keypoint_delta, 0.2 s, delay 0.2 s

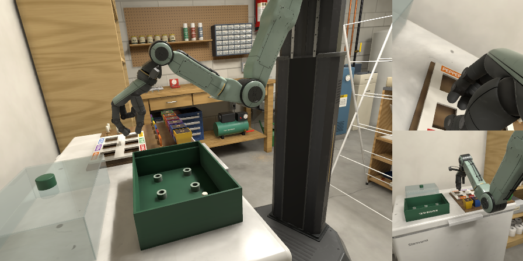R -228 197 685, 1 100 -2, -100 0 -3, 18, tips 19 37 149, 31 74 150, 9 75 150, -14 48 79. Base. Camera 297, -2 30 95, 100 8 0

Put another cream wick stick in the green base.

R439503584503500502495500501t500500500i500500500m500499500r500500500 B500500500
